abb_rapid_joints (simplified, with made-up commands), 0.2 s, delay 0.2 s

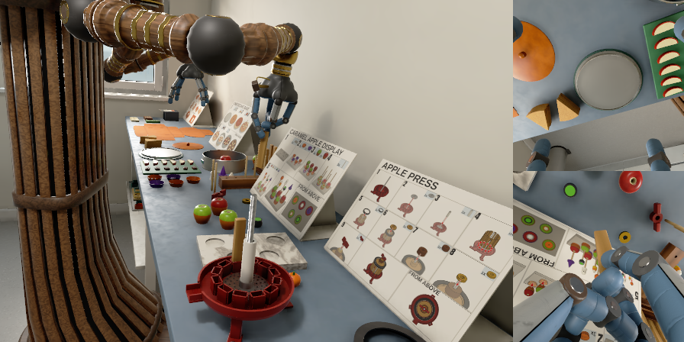R joints 44 83 -84 116 92 -96 -23, 575 -125 284, -10 6 -99, -9 99 7, 0, tips 0 34 121, 18 0 181, -1 20 182, 18 0 148. L joints -49 -67 103 139 83 -116 138, 216 601 287, 0 0 -100, 71 -71 0, 195, tips 0 110 179, 110 0 179, 0 -110 179, -110 0 179. Torso joints 445. Base. Camera 495 -1229 479, 5 96 -28, 100 -2 9
T_ROB_R: MoveAbsJ [43.8,82.8,-84.4,116.0,92.2,-96.3,-23.0], v10, fine, tool0;
T_ROB_R: g_MoveTo 0.0;
T_ROB_R: Set_thumb [0.0,34.4,120.8];
T_ROB_R: Set_index [17.7,0.1,181.3];
T_ROB_R: Set_middle [-0.6,20.1,182.2];
T_ROB_R: Set_ring [17.9,0.1,147.5];
T_ROB_L: MoveAbsJ [-48.7,-66.6,103.3,138.6,83.4,-115.6,137.9], v10, fine, tool0;
T_ROB_L: g_MoveTo 195.4;
T_ROB_L: Set_thumb [0.0,109.8,178.8];
T_ROB_L: Set_index [109.8,0.0,178.8];
T_ROB_L: Set_middle [0.0,-109.8,178.8];
T_ROB_L: Set_ring [-109.8,0.0,178.8];
Set_torso [445.2];
Set_base [0.0,0.0,0.0];

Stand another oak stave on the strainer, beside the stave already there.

T_ROB_R: MoveAbsJ [54.8,83.4,-84.6,118.0,92.8,-98.5,-38.3], v300, fine, tool0;
T_ROB_R: Set_thumb [0.0,34.3,122.0];
T_ROB_R: Set_index [10.2,4.9,177.6];
T_ROB_R: Set_middle [4.2,11.8,178.8];
T_ROB_R: Set_ring [18.4,0.2,146.3];
T_ROB_L: MoveAbsJ [-48.6,-66.4,103.0,138.6,83.0,-115.5,137.8], v10, fine, tool0;
Set_torso [447.2];
Set_base [0.0,-0.1,0.0];
